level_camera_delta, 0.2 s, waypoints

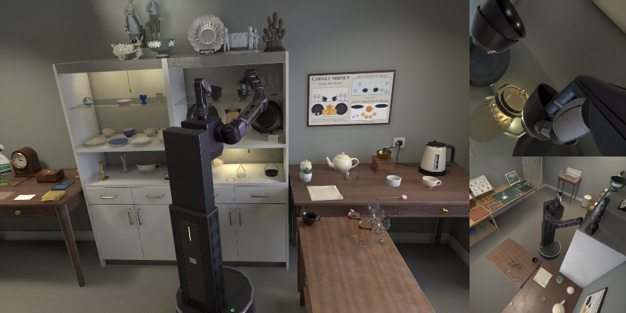R 35 367 2242, -5 94 33, -32 -33 89, 0, tips 13 31 104, 17 42 105, 3 41 104, -10 43 102, -24 50 92. Base. Camera 1790, -2 35 94, 100 6 0

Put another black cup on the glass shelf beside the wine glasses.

R500499500500500500501t500497500i500503500m500503500r500503500l500503500 B500500500
